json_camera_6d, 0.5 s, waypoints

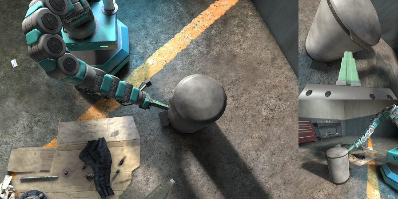R 81 38 1012, 83 30 47, 25 57 -79, 0. Camera 1296, 1 -28 -96
{"arm": {"position": [0.081, 0.038, 1.012], "rotation": [0.504, -0.767, -0.397, 0.245, 0.567, -0.786], "gripper": 0.000}}

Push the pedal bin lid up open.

{"arm": {"position": [0.094, 0.029, 0.987], "rotation": [0.505, -0.767, -0.396, 0.244, 0.567, -0.787], "gripper": 0.000}}
